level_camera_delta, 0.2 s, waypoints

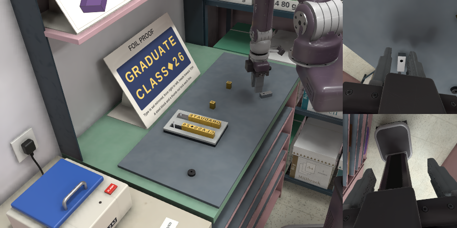R 642 631 1118, 0 100 0, 100 0 -2, 94. L 266 849 1234, 0 100 0, -15 0 99, 30. Base. Camera 1783, -4 61 79, 100 7 0

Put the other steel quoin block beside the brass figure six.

R500500500500500500500 L536504516500491500500 B500500500
